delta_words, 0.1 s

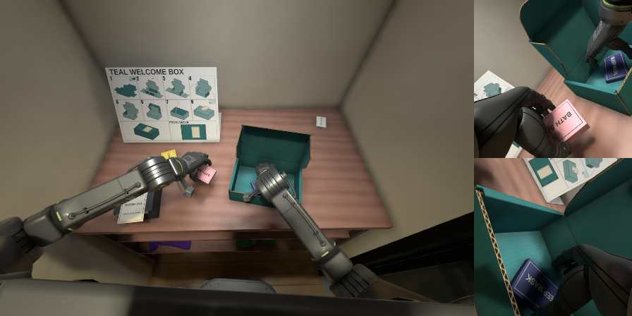R 99 642 351, 23 97 7, -22 -1 97, 72, tips 12 -3 104, 18 81 105, 3 81 106, -11 82 102, -23 81 89. L -116 570 349, 9 98 15, -51 18 -84, 51, tips 13 -10 104, 17 -77 107, 3 -69 105, -10 -70 102, -22 -70 93. Base. Head 3 54. Camera 1504, 0 81 58, 100 0 0

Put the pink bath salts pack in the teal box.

R right 1 up 35 near 2 tipaway 5 cw 3 tipleft 5 open 1t500500500i500500500m500500500r500500500l500502500 L right 0 tipaway 0 close 15t500489499i500500500m501508499r499501500l499498499 B500500500
